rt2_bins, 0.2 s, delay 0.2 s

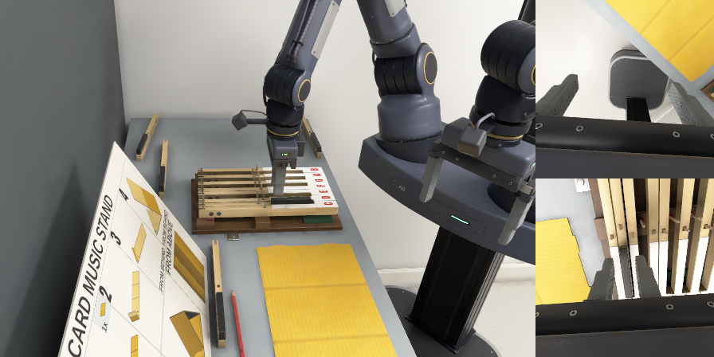R 390 -249 877, 0 0 -100, -60 -80 0, 25. L 427 145 1057, 0 0 -100, 0 -100 0, 110. Base. Camera 1021 337 1444, -60 -59 -54, -73 68 7

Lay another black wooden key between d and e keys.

0 134 111 128 128 128 100 180 128 128 128 128 128 128 0 128 128 128
